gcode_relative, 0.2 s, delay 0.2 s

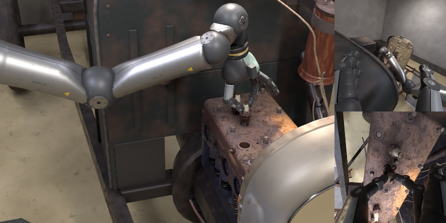R 740 -260 111, 21 0 -98, 92 35 20, 11, tips 0 -14 144, 23 89 140, 0 15 147, -23 85 141. L 465 35 484, 54 -84 -11, -82 -55 16, 126, tips 0 76 145, 23 -74 147, 0 -74 147, -23 -74 147. Camera 291 -1276 782, 20 82 -53, 97 -25 -1

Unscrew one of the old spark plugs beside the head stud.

T1 G91 G1 X0.3 Y-1.0 Z-0.2 A4.6 B1.4 C-23.3 S17.4
T1 M100 (index) 0.0 4.1 -3.1
T1 M100 (ring) 0.0 6.1 -2.6
T2 G91 G1 X-0.1 Y0.1 Z0.0
